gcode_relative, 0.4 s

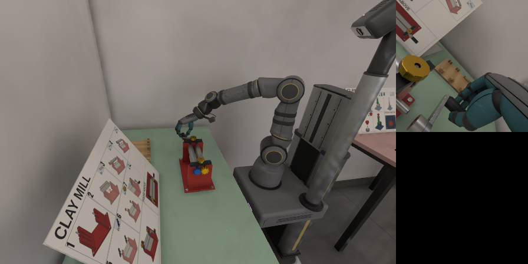R 423 -181 102, 18 0 -98, 98 0 18, 13, tips 13 26 104, 18 51 105, 3 52 105. Base. Camera 521 568 536, -19 -85 -48, -98 19 5

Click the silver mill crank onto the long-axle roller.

G91 G1 X1.6 Y1.1 Z-0.7 A0.4 B0.1 C-0.1 S0.3
